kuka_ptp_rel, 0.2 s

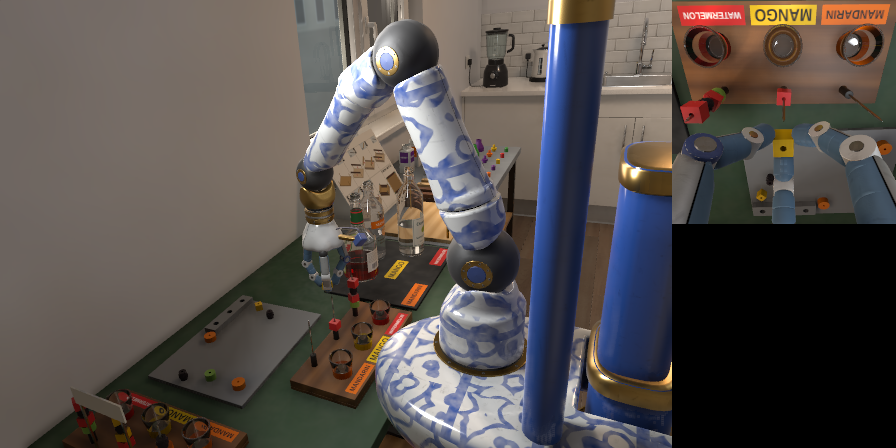R joints -4 15 -18 125 7 41 -79, 410 -78 173, 0 0 -100, 49 87 0, 18, tips 0 -17 146, 14 8 147, -15 8 147. Torso joints 535. Base. Camera -103 709 707, 48 -79 -39, -87 -48 -9

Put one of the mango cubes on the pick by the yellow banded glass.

PTP_REL {A1 0.32, A2 0.05, A3 0.11, A4 1.72, A5 0.23, A6 -1.75, A7 -0.53}
GRIP(2.8)
